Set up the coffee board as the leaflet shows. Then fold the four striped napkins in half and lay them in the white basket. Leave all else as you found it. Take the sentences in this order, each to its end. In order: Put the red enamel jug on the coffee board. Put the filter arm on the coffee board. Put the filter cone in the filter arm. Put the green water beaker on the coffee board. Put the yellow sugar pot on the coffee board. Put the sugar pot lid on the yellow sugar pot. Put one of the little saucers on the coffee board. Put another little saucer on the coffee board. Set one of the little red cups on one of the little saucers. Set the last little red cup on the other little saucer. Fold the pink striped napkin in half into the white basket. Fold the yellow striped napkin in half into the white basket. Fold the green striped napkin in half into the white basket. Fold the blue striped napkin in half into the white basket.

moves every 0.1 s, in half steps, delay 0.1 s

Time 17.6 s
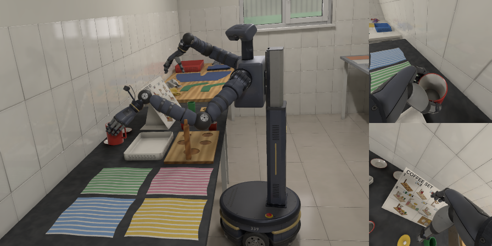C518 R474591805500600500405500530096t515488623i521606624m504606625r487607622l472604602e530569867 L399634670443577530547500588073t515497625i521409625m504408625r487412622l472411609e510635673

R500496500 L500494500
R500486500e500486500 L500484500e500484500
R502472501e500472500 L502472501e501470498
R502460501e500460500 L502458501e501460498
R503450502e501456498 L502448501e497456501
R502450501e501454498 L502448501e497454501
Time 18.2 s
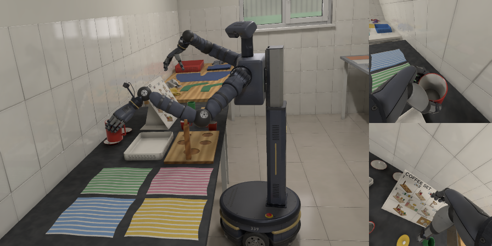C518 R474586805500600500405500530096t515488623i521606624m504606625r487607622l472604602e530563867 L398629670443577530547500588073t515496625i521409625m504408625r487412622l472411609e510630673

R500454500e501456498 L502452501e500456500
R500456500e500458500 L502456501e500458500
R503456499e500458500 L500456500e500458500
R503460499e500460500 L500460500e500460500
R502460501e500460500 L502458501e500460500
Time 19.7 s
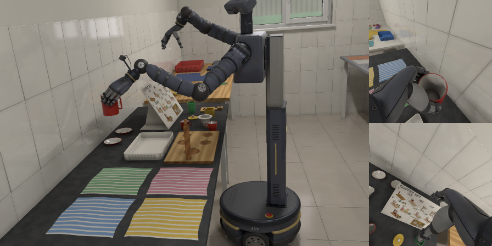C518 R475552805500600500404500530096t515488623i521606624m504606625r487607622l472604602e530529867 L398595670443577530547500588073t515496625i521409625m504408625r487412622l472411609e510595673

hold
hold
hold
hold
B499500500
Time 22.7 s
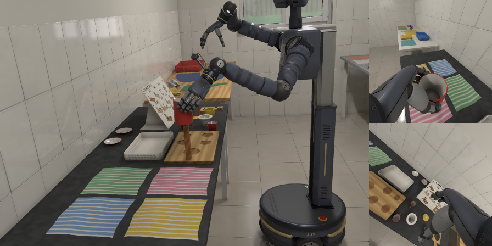C518 R534551753500600500400500505096t515488623i521606624m504606625r487607622l472604602e573529828 L494594604438577515524500597073t515496625i521409625m504408625r487412622l472411609e601595634

B500500580
L504498499500498500500 B500500582
B500500582
B500500579
B500500575
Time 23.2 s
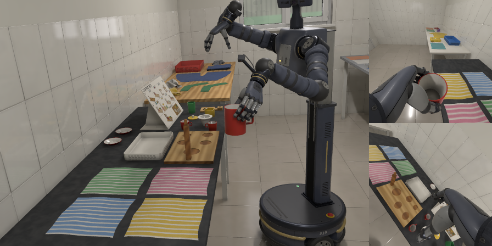C518 R540551716500600500403500476096t515488623i521606624m504606625r487607622l472604602e555529798 L545594561436577496494500600073t515496625i521409625m504408625r487412622l472411609e639595622

B500500571
B500500565
L499496502t502473498m499507500r501503500 B500500557
R499500504 B500500548
L497498505 B500500539
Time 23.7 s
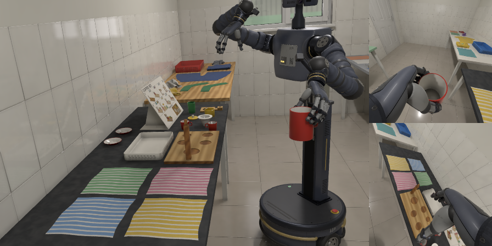C518 R553551686500600500412500453096t515488623i521606624m504606625r487607622l472604602e547529770 L597594538439577480469500595073t515496625i521409625m504408625r487412622l472411609e672595620

L497498505 B500500530
B500500519
R498498504 L496496502 B500500508
L494496502500502500500 B506500501
R496500504 B519500499
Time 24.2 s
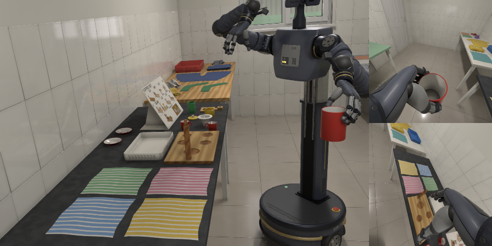C518 R560551676500600500417500444096t515488623i521606624m504606625r487607622l472604602e546529759 L617594533441577474460500591073t515496625i521409625m503408625r488412622l472411609e685595622

L496500500500500500500 B534500499
B546500499
L489508493 B554500499
B559500500
B560500500
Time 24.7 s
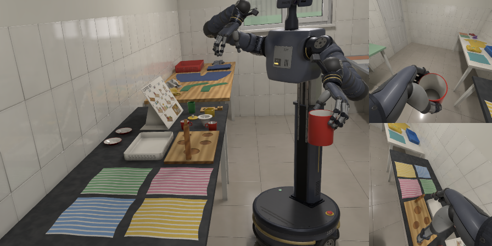C518 R541552664500600500417500444096t515488623i521606624m504606625r487607622l472604602e525529746 L598595521441577475460500592073t515496625i521409625m503408625r488412622l472411609e663595608

Lt501474498m501506500 B557500500
B550500499
B540500499
B527500500
hold
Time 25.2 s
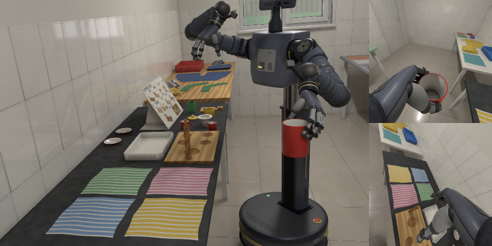C518 R520552650500600500417501445096t515488623i521606624m504606625r487607622l472604602e507529734 L576595507441577475460500592073t515496625i521409625m504408625r488412622l472411609e645595596

hold
hold
hold
hold
R492504497
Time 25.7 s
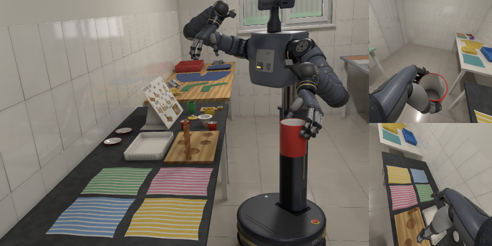C518 R520551650500600500417500444096t515488623i521606624m504606625r487607622l472604602e505529732 L576594507441576474460500592073t515496625i521409625m504408625r488412622l472411609e643595594

hold
hold
hold
E494502
E474508
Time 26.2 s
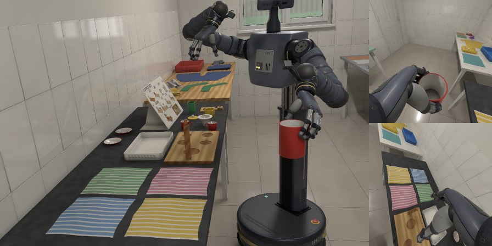C518 R519551650500600500417500444096t515488623i521606624m504606625r487607622l472604602e505529732 L575594506441576474460500592073t515496625i521409625m504408625r488412622l472411609e643595594

E444517
E409528
E380537
E360543
E353545
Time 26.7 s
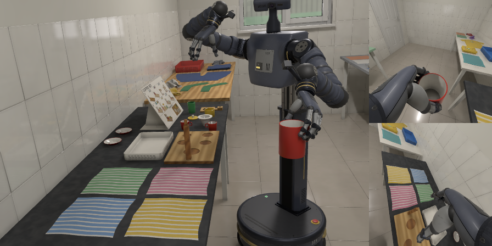C518 R519551649500600500417500444096t515488623i521606624m504606625r487607622l472604602e505529732 L575594506441577474460500592073t515496625i521409625m504408625r488412622l472411609e643595594

E358543
E376538
E404529
E441518
hold
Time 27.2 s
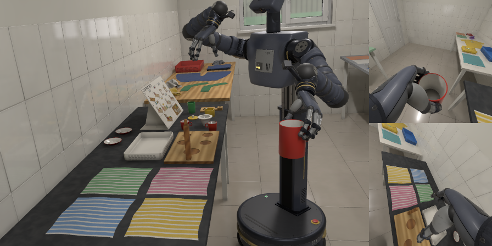C518 R519551649500600500417500444096t515488623i521606624m504606625r487607622l472604602e505529732 L575594506441577474460500592073t515496625i521409625m504408625r488412622l472411609e643595594

hold
hold
hold
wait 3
R502502501499500497500
R503504499496500494500
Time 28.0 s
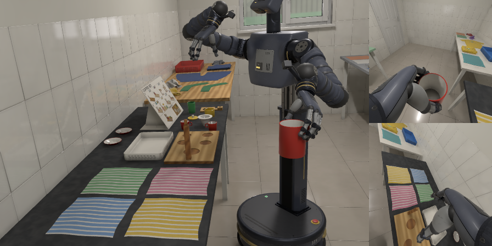C518 R519551650500600500417500444096t515488623i521606624m504606625r487607622l472604602e505529732 L575594506441577474460500592073t515496625i521409625m504408625r488412622l472411609e643595594

R508506497492500486500
R513510494489500479500e489516511
R515512493485500471500e485520516
R521512491482502463500e482528519
R525510490476504455500e479538522
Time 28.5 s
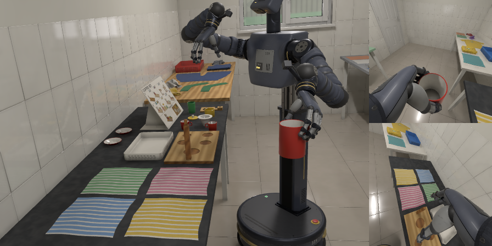C518 R522554648515599492417508444096t515488623i521606624m504606625r487607622l472604602e502532734 L575594506441577475460500592073t515496625i521409625m504408625r488412622l472411609e643595594

R530506490476508446500e477544528
R531498492473510436500e476548534
R532486495471512429500e476554540
R526474499470516420500e477562543
R518460505471520412500e480564548
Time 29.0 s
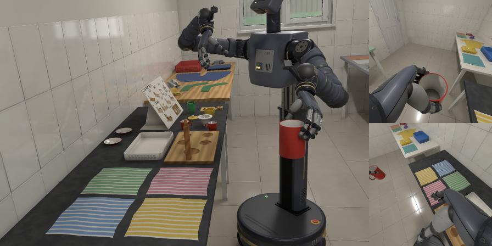C518 R531553644560574469425537445096t515488623i521606624m504606625r487607622l472604602e497544742 L575594506441577475460500592073t515496625i521409625m504408625r488412622l472411609e643595594

R504446512472522404500e483568558
R488434521472524398500e486572559
R465424530475526392500e492574566
R442420540477526386500e498572572
R416422552479526381500e504568579
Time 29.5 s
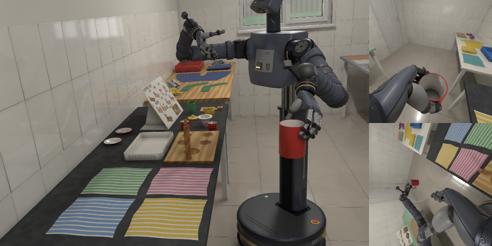C518 R531535646582493442466574443096t515488623i521606624m504606625r487607622l472604602e493562757 L575594506441577475460500592073t515496625i521409625m504408625r488412622l472411609e643595594

R392428564479526374500
R368440576480526373500
R353460590478524372500
R342480601476522371500
R337504609474522370500
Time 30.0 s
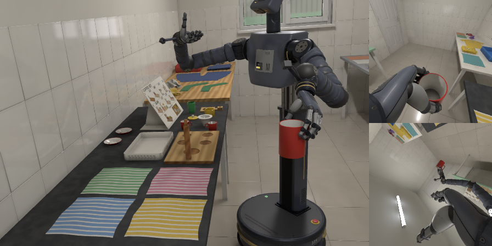C518 R494514667499420440541554426096t515488623i521606624m504606625r487607622l472604602e498581784 L575594506441577475460500592073t515496625i521409625m504408625r488412622l472411609e643595594

R340528619471522374500
R352552626468522377500
R365570631464524380500
R379586634463526383500
R398594633461530389500
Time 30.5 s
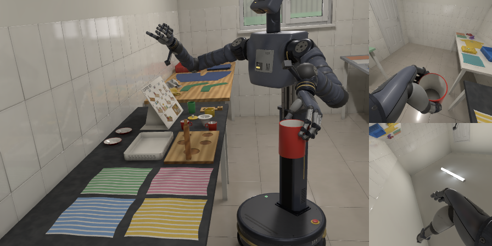C518 R454525697418454466546482413096t515488623i521606624m504606625r487607622l472604602e507584803 L575594506441577475460500592073t515496625i521409625m504408625r488412622l472411609e643595594

R419592623462530402500e540490558
R439582610467526417500e535496543
R456574594472522427500e530494535
R471566581474520433500e524490528
R486560572477518438500e521488525
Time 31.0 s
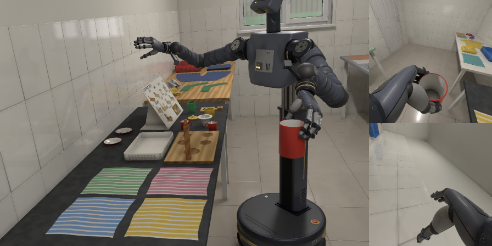C518 R433551728405529490489437423096t515488623i521606624m504606625r487607622l472604602e517581818 L575594506441577475460500592073t515496625i521409625m504408625r488412622l472411609e643595594

R498554561479516443500e519486522
R506550552482512446500e516484519
R514544542484510451500e516486519
R520538533485508454500
R524530526487506456500
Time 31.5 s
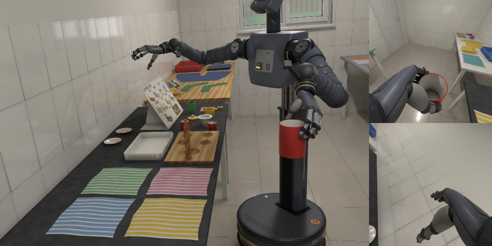C518 R434567744430571491447441439096t515488623i521606624m504606625r487607622l472604602e522577824 L575594506441577474460500592073t515496625i521409625m504408625r488412622l472411609e643595594

R526524521489506462500e511482515
R527520514489504466500e508480512
R525514512492502471500e507484509
R524510509493502474500e504484506
R521510506495502479500e504488506
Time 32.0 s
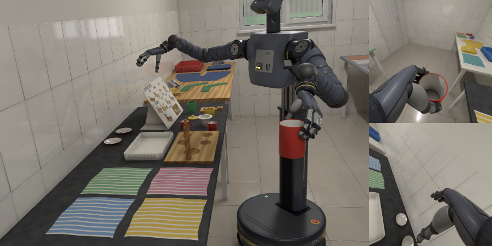C518 R442574748457589485427456447096t515488623i521606624m504606625r487607622l472604602e525574827 L575594506441577474460500592073t515496625i521409625m504408625r488412622l472411609e643595594

R518506503496500483500e501488503
R515504501496500488500e503492503
R510502502497500490500
hold
hold
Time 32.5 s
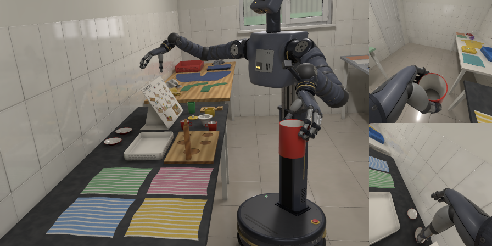C518 R447576749471594481421466449096t515488623i521606624m504606625r487607622l472604602e526571828 L575594506441577474460500592073t515496625i521409625m504408625r488412622l472411609e643595594

hold
L497500507
L496500516500502500500
L493500529
L491498541500504500500
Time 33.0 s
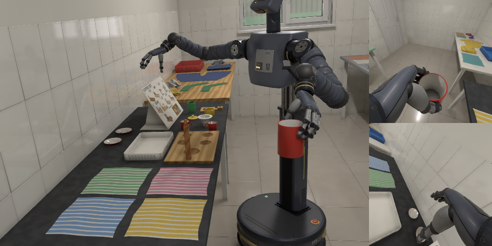C518 R447576749471594482421466449096t515488623i521606624m504606625r487607622l472604602e526571828 L574595509441577475461500592073t515496625i521409625m504408625r488412622l472411609e644596595

L484500554
L483500562500506500500t500474498m501507500r499503500
L479502571500506500500
L478500575500506500500
L477502579500508500500
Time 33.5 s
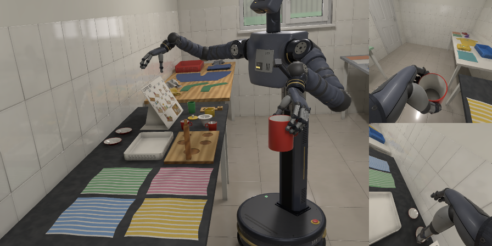C518 R447576749471594482421466449096t515488623i521606624m504606625r487607622l472604602e526571828 L570595524440576477465500594073t514496625i521409625m504408625r487412622l472411609e647600597

L477500579500508500500e512514509
L477502579503508499500e508512507
L478502580503508499500e501514509
L477502579500508500500e498516512
L477502579500506500500e494516511
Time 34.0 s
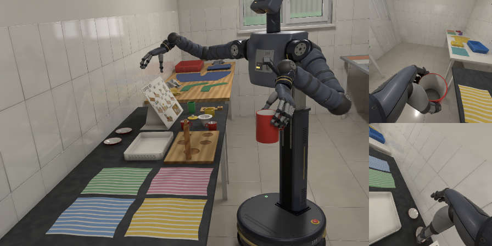C518 R447576749471594482421466449096t515488623i521606624m504606625r487607622l472604602e526571828 L563596547438577482472500596073t514496624i521409625m504408626r487412622l472411609e649606601

L477500579500506500500e491514507
L476502581502508501500t502473498r501503500
L477502579502508501500
L477502579500508500500
L477500579500508500500
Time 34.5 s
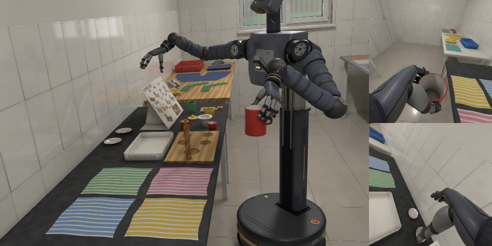C518 R447576749471594481421466449096t515488623i521606624m504606625r487607622l472604602e526571828 L557596566437576485477500597073t514496625i521409625m504408626r487412622l472411609e646609603

L477500579500506500500
L477502579500506500500e469510508
L477502579500508500500e467510507
L477502579500508500500e462512509
L477502579503508499500e456514513
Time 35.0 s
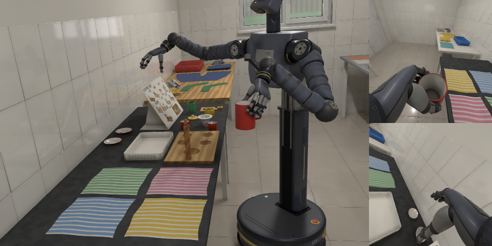C518 R447576749471594482421466449096t515488623i521606624m504606625r487607622l472604602e526571828 L551597588436576488483501599073t514496625i521409625m504408626r487412622l472411609e638613605

L475504578503508499500e454512515
L474506576500508500500t503473498i499516500e453512516
L474508576500508500500e454512519
L470506574500508500500e467472481
L468508573500508500500e475424441
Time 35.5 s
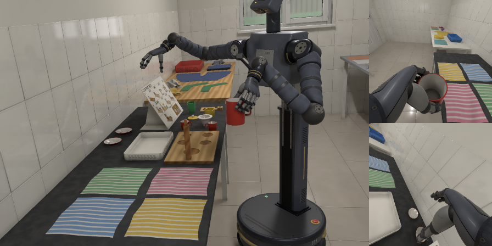C518 R446576749471594481421466449096t515488623i521606624m504606625r487607622l472604602e526571828 L544599608436577493490500599073t515496625i521409625m504408626r487412622l472411609e626616610

L471512570500508500500e471406436
L470516568503510499500e459420457
L467518569503510499500e449438476
L463518569503510499500e442458495
L462520567500510500500e441476510
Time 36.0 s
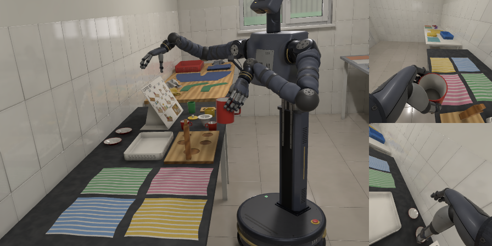C518 R447576749471594482421466449096t515488623i521606624m504606625r487607622l472604602e526571828 L535603627436576498497500600073t516496625i521409625m504408626r487412622l472411609e616598599

L462522567500512500500e443496521
L462522567500512500500e446510531
L460524566502510501500e447516538
L458526565502510501500e451516539
L457528563500510500500e455516539
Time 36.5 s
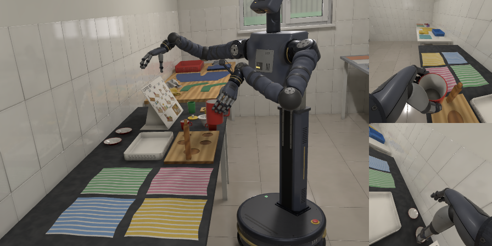C518 R447576749471594482421466449096t515488623i521606624m504606625r487607622l472604602e526571828 L523610647436576505508500600073t516496625i521409625m504408626r487412622l472411609e598598607

L459530557500510500500e460514538
L459534551500508500500e467516537
L460540545500508500500e472516534
L458546538500506500500e477516532
L456552531500504500500e480516531
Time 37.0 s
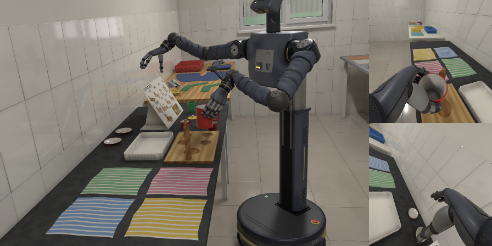C518 R447576749471594481421466449096t515488623i521606624m504606625r487607622l472604602e526571828 L512621660436577509515500599073t516496625i521409625m504408626r487412622l472411609e589602617

L457556524e484518530
L457560518e489518528
L459558512e490518526
L464556510e491516524
L469548508e493514523
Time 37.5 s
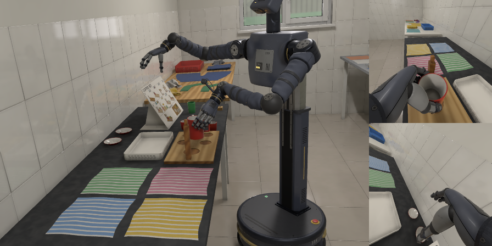C518 R447576749471594481421466449096t515488623i521606624m504606625r487607622l472604602e526571828 L501635665437577510516500599073t516496625i521409625m504408626r487412622l472411609e586606623

L474538507e492510521
L483528504t500473498m499507499r501503500e495506513
L490518505
hold
hold
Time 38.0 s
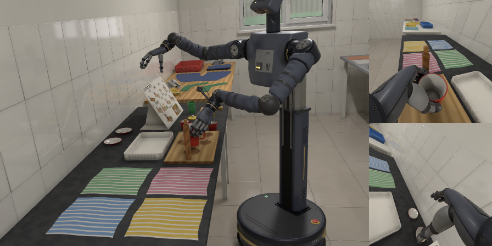C518 R446576749471594481421466449096t515488623i521606624m504606625r487607622l472604602e526571828 L495644666436577510516500599073t515496625i521409625m503408625r487412622l472411609e584608628

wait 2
L501500498
L499504497
L497508497
L498510495
L498514493t501474498i499515500m501506500
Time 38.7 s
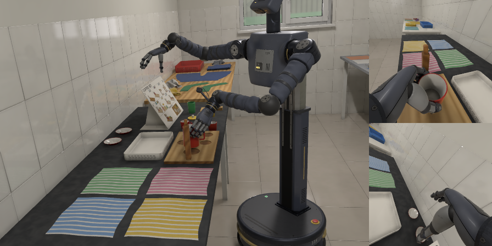C518 R446576749471594481421466449096t515488623i521606624m504606625r487607622l472604602e526571828 L495645666436577510516500599073t515496625i521409625m503408625r487412622l472411609e584609628

L498516493
L498518493
L498520495
L497520497
L500520500
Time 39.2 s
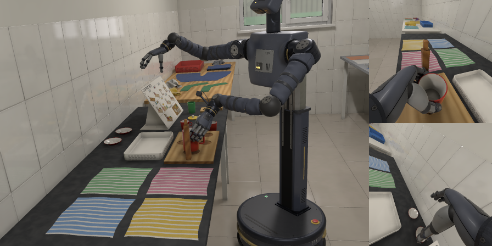C518 R446576749471594481421466449096t515488623i521606624m504606625r487607622l472604602e526571828 L494649664436577510516500599073t515496625i521409625m504408625r487412622l472411609e585610629

L501516498
L501514498
L500508500
L502506501
hold
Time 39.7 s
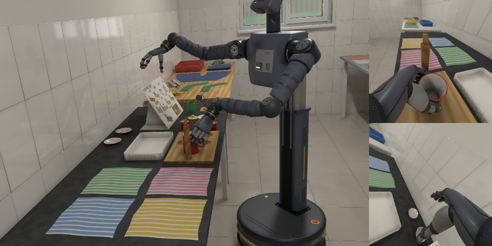C518 R447576749471594481421466449096t515488623i521606624m504606625r487607622l472604602e526571828 L494653664436576510516500599073t515496625i521409625m504408625r488412622l472411609e586612630

hold
Lt500480500i499512501m500505500r500502500
Lt500493500i500504500m500502500r500501500
Lt500501500i500499500m500499500r500499500l500499500
Lt500502500i500498500m500498500r500498500l500498500
Lt500503500i500497500m500497500r500496500
L500502500t500504500i500496500m500496500r500495500l500496499
Lt499508500i500493500m500493500r500490500l500491496e497494497
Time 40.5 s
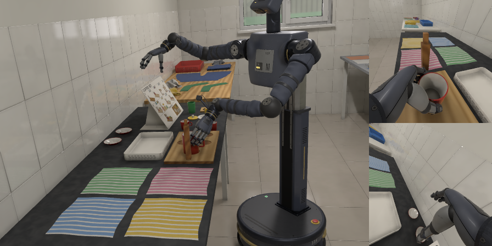C518 R447576749471594481421466449096t515488623i521606624m504606625r487607622l472604602e526571828 L494654664437577510516500599079t516499625i521406625m504406625r488410622l472409608e586612630

Lr500490500
Ll500493497
hold
hold
hold
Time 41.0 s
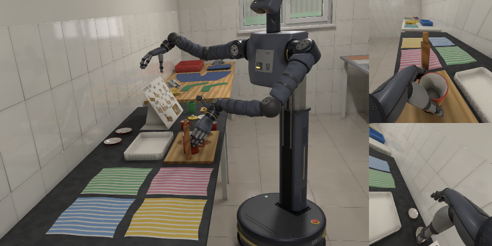C518 R447576749471594481421466449096t515488623i521606624m504606625r487607622l472604602e526571828 L494654664436577510516500599094t515507624i522399625m504399625r488398622l472399604e586611629

L502492501
L503484499
L504470500
L509458499
L513448499e499482480
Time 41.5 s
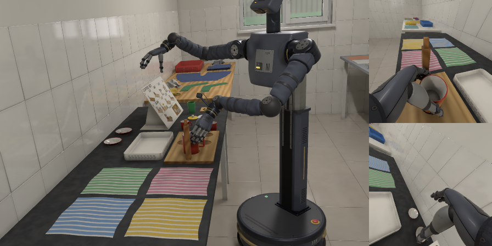C518 R447576749471594481421466449096t515488623i521606624m504606625r487607622l472604602e526571828 L495649664436577510516500599094t515507624i522399625m504399625r488398622l472399604e586610629

L521442495e501480475
L532442489e509482469
L546446481e522486464
L556450476e531488458
L564456473e537488454
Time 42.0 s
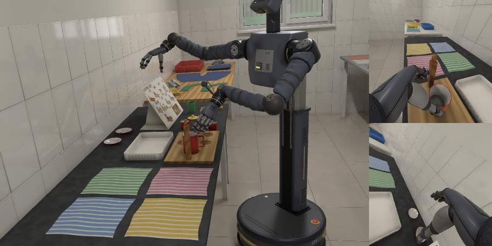C518 R446576749472594481421466449096t515488623i521606624m504606625r487607622l472604602e526571828 L503635661436577510516500599094t515507624i522399625m504399625r488398622l472399604e588606622

L567460470e539488453
L564460466
L559464462497502497500
L555466457496504494500t500501500i499499500
L549470450495504492500e546470453
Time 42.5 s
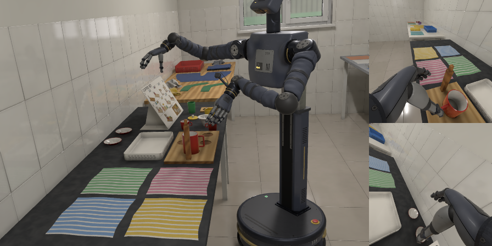C518 R447576749471594481421466449096t515488623i521606624m504606625r487607622l472604602e526571828 L520624652437577510517501599094t515508624i521399625m504399625r488398622l472399604e598603610

L545474442491504490500m500499500r500499500e545462455
L537476435490506488500e552460453
L533480429489508485500t500501500m500499500l500499500e557460457
L532482427487508484500m500499500e558458460
L530484426487508484500i500499500m500499500r500499500e558456464
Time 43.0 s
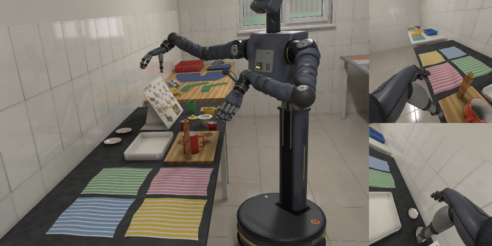C518 R447576749471594481421466449096t515488623i521606624m504606625r487607622l472604602e526571828 L531618635447584506523508597096t515509624i521398625m504398625r488397622l472398604e612593598

L530484426487508484500e561456468
L530482426487508484500t500501500m500499500r500499500l500498499
L530482426485508484500
L529482423485508484500t500501500i500498500m500499500r500499500l500497499
L529484423487508484500m500499500
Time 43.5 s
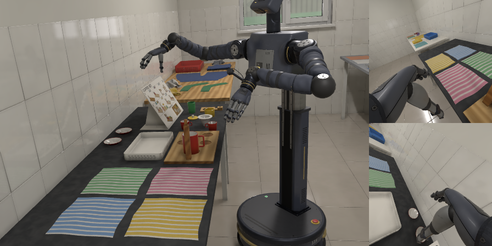C518 R447576749471594481421466449096t515488623i521606624m504606625r487607622l472604602e526571828 L540614615460592498532516594096t515510624i521398625m504397625r487396622l472398604e628582590

L528484425487508484500t500501500m500499500r500499500
L530484426487508484500i500499500m500499500e556464493
L530484426486508486500t500501500i500499500m500499500r500499500l499498499e555462495
L530484426486508486500m500499500
L530486426487508484500i500499500m500499500r500499500
